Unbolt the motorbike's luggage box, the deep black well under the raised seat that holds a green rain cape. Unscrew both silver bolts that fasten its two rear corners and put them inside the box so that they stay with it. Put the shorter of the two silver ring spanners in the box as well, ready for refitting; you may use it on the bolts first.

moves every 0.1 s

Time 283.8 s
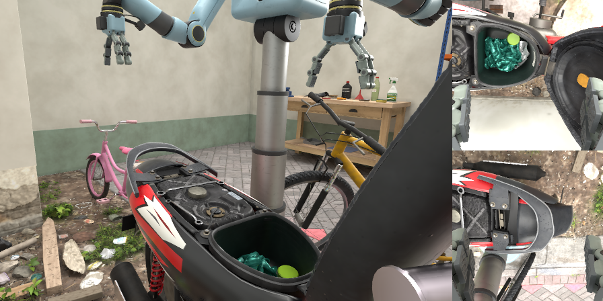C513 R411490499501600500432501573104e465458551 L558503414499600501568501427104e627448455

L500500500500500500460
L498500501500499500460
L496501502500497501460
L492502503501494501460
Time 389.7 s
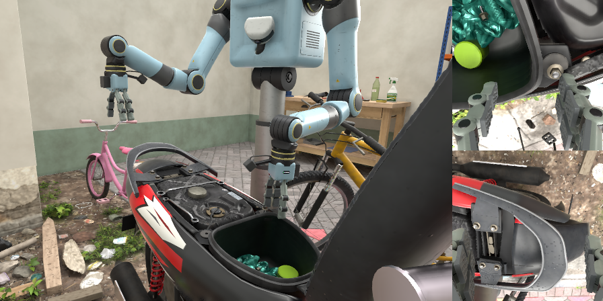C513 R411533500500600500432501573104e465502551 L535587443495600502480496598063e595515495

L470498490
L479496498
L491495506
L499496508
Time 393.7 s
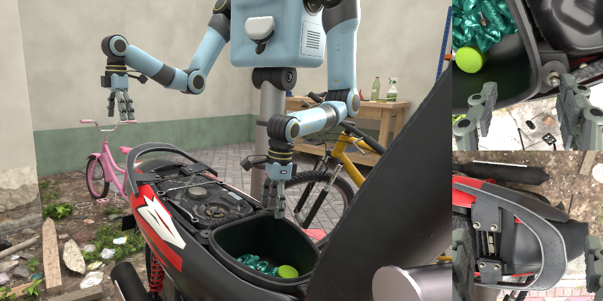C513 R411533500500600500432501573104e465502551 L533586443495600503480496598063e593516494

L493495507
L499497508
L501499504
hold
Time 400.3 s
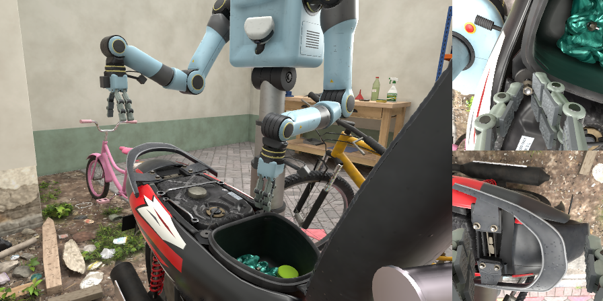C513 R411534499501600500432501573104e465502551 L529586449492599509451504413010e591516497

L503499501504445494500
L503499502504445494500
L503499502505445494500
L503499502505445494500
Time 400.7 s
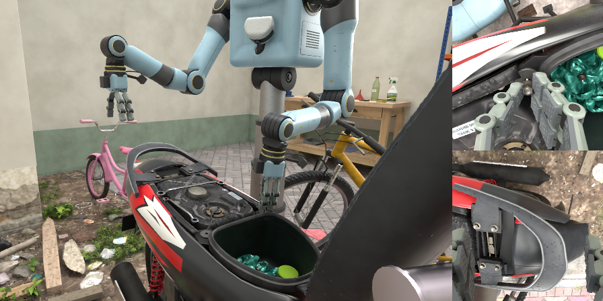C513 R411534499501600500432501573104e465502551 L529586449492599509531511406010e591516497

L503499503505446494500
L503499503505446494500
L502499503505445494500
L502499503505445494500
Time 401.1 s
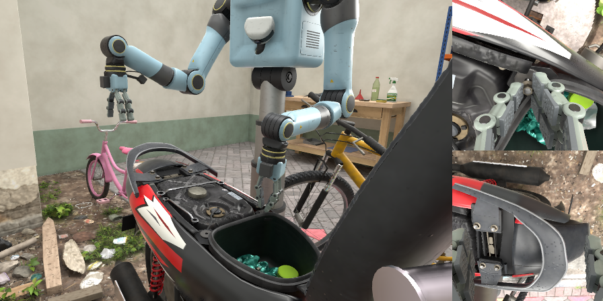C513 R411534499501600500432500573104e465502551 L529586448492599509591511459010e591516497

L502499503504445495500
L501499503504445495500
L501499503505445495500
L501499503505445495500
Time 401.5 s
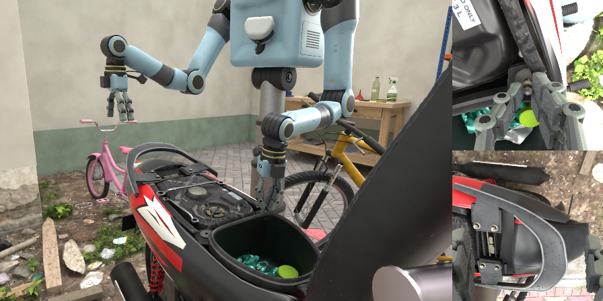C513 R411534499501600500432500573104e465502551 L529586448493599509592503539010e591516497

L500499502504445495500
L500499502504445495500
L500499502504445495500
L500499502504445495500
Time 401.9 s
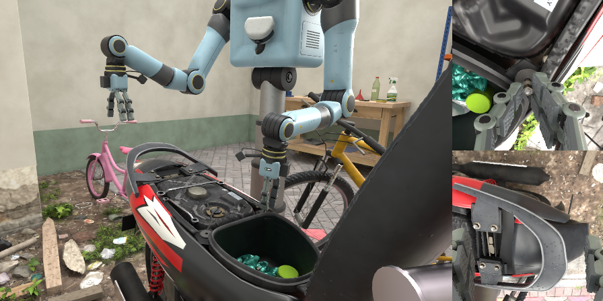C513 R411534499501600500432500573104e465502551 L530586449493599510533493594010e591516497

L500499501504445495500
L500499501503445495500
L500499501503449496500
L501498500502469497500
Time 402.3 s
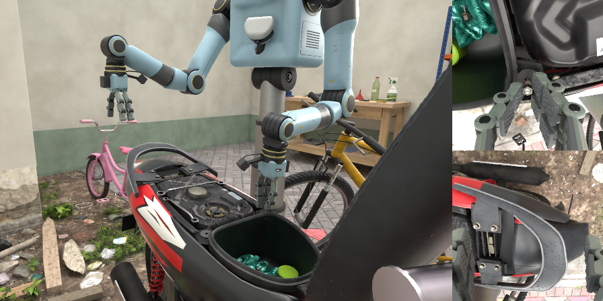C513 R411534499501600500432500573104e465502551 L529585449493599510463488592010e591516497

L501497500501489499500
L500497500
hold
hold
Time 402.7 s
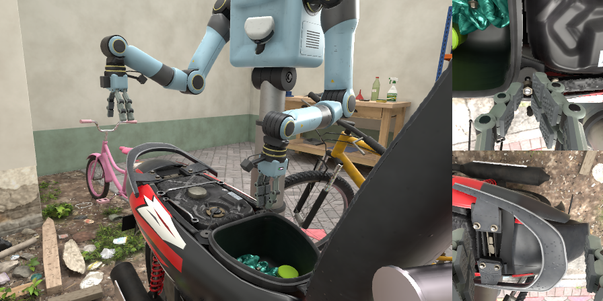C513 R411534499501600500432500573104e465502551 L530585449493599510446487583010e592516497

hold
hold
L500500500
L500500499
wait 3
L500497500
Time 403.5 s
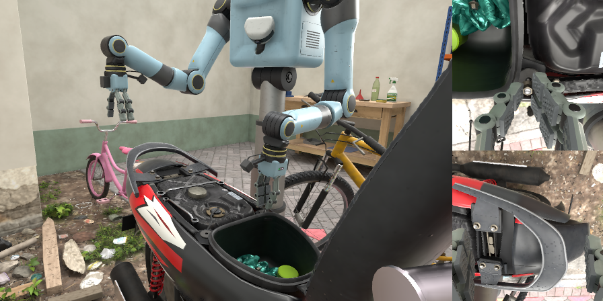C513 R411534499501600500432501573104e465502551 L530585449493599510446487583010e592516496

L501494498
L502493490499502501500
L504494481497503503500
L506497470496504504500
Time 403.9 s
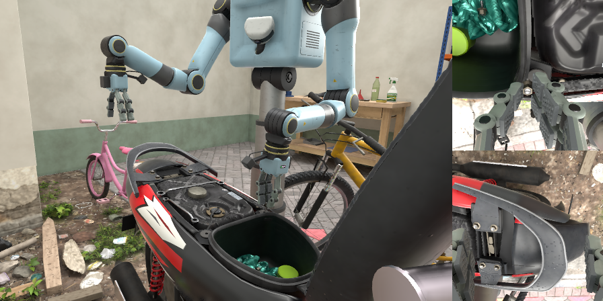C513 R411534500501600500432501573104e465502551 L530582444491599508449488585010e594516493

L507500461495505505500
L507501456495506506500
L507502456494507507500
L507502458494506506500
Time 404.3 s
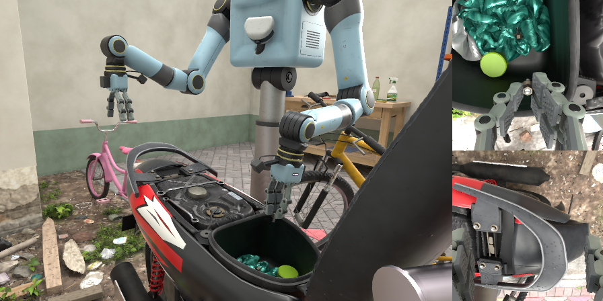C513 R411534499501600500432501573104e465502551 L533583426483599502457491590010e600513480

L507501461495506505500
L505500470496505504500
L504500481497503503500
L502500491498501502500
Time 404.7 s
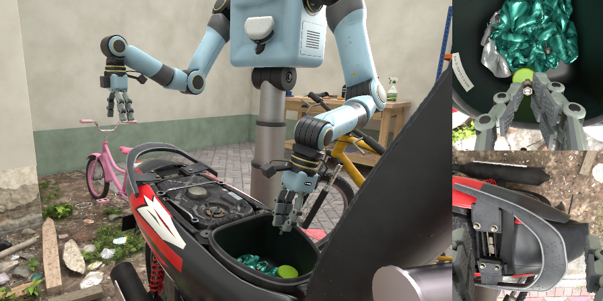C513 R411534499501600500432501573104e465502551 L535583414477597498464493593010e602510471

hold
hold
hold
L499507501
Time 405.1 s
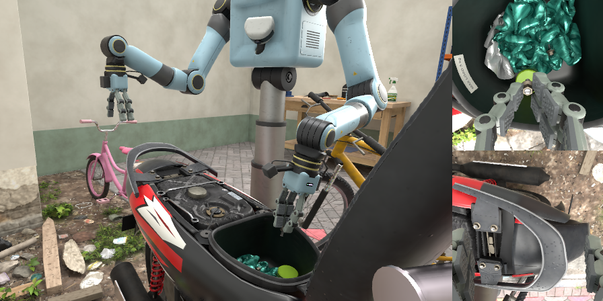C513 R411534499501600500432500573104e465502551 L536584412476597497464494593010e602510470

L497516500
L493527499
L491537499
L490543499
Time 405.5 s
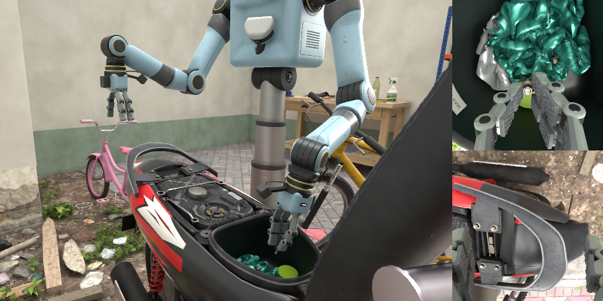C513 R411533499500600500432500573104e465502551 L532598412476597498464493593010e594512470

L489545499
L490543499
L491538499
L493530500
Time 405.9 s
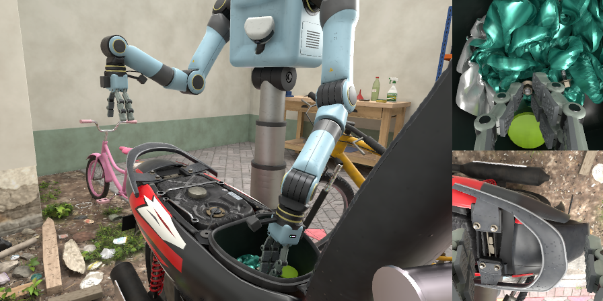C513 R411533499500600500432500573104e465502551 L528616411476597498464493593010e578510465

L495522500
L496514500
L498508500
hold
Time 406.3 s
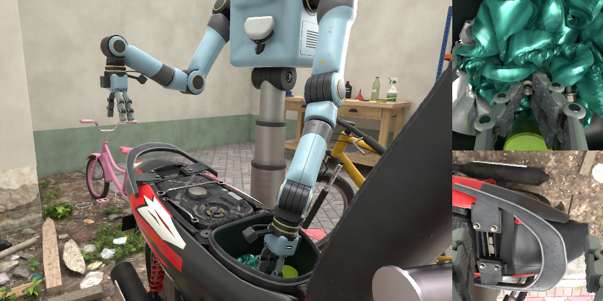C513 R411534499500600500432500573104e465502551 L526622411476597497464494593010e567506458

hold
L501500500
hold
L500500500
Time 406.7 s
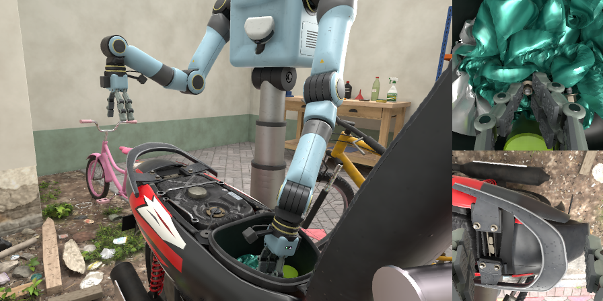C513 R411534499501600500432501573104e465502551 L527622411476597497464494593010e566505458

hold
L500500500500500500514
hold
L500499500
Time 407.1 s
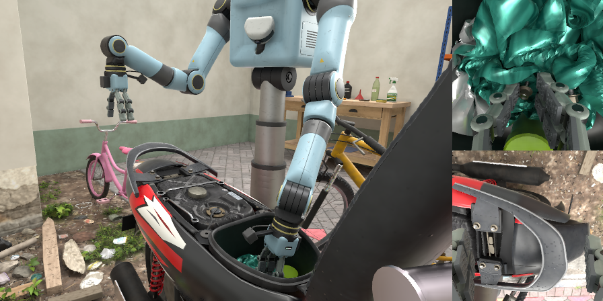C513 R411534499501600500432500573104e465502551 L527622411476597497464494593023e566505457

hold
hold
hold
hold
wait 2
